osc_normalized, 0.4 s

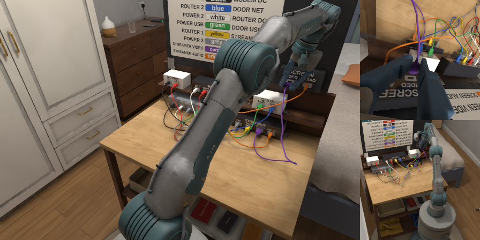R 669 -201 247, 10 23 -97, 14 96 24, 18. Base. Camera -209 -198 645, 74 37 -56, 42 -91 -5

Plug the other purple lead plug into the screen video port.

[0.027, -0.006, -0.005, 0.000, 0.000, 0.000, 0.79, 0.000, 0.000, 0.000]
